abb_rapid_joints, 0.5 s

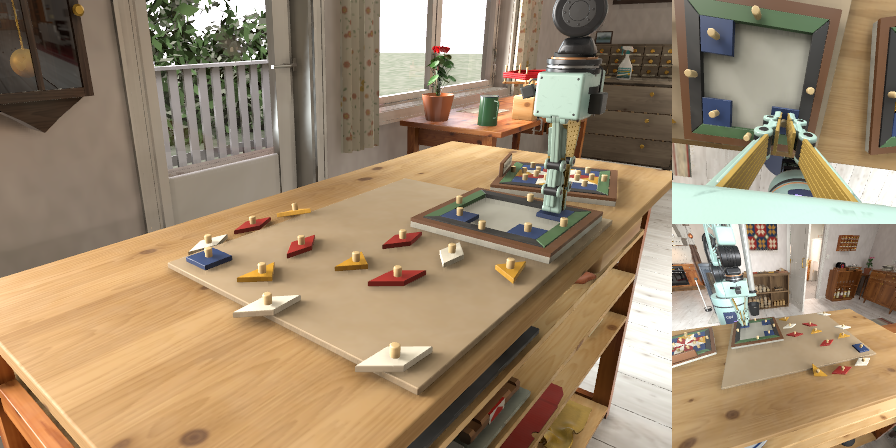R joints -15 26 142 1 12 15, 478 124 887, 0 0 -100, 0 -100 0, 11. Torso joints 84. Camera 152 1123 1198, 63 -70 -35, -75 -67 -2
MoveAbsJ [-15.4,26.1,142.2,0.6,11.7,15.0], vmax, fine, tool0;
g_MoveTo 10.6;
Set_torso [84.2];

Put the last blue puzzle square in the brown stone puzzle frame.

MoveAbsJ [-15.4,26.2,142.3,0.7,11.6,15.0], vmax, fine, tool0;
g_MoveTo 20.9;
